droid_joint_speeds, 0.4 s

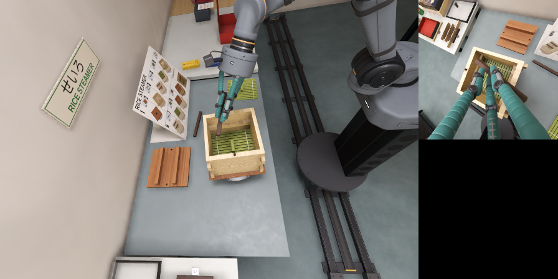R joints -31 34 22 89 19 65 75, 663 195 314, 34 47 -82, 89 -43 12, 17. Torso joints 722. Base. Camera 615 580 813, 15 -51 -85, -99 -3 -16

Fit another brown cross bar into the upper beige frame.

[0.12, -0.35, 0.29, -0.48, -0.27, 0.35, -0.23, 1.00, 0.000, 0.000, 0.000, 0.000]
